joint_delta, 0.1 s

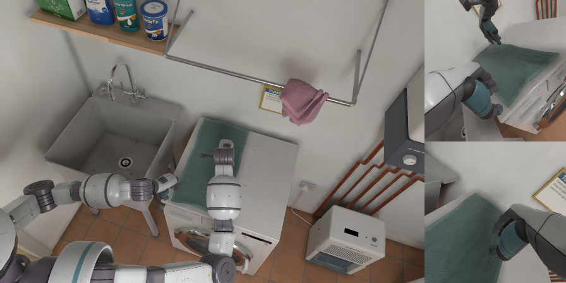R joints 28 47 3 94 37 -71 15, 702 -586 953, 6 -1 -100, 97 -23 6, 35, tips 22 30 153, 30 86 154, 6 86 155. L joints 65 1 -80 102 19 -84 57, 509 -337 931, 3 -2 -100, -84 54 -4, 36, tips 21 -30 153, 30 -86 154, 6 -86 155. Torso joints 537. Camera -98 -508 2265, 56 -1 -83, 3 -100 4

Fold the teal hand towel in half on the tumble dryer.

R411527561569543489500499t500500500i500501500m500500500 L498495498497492493508501t500500500i500499500m500500500
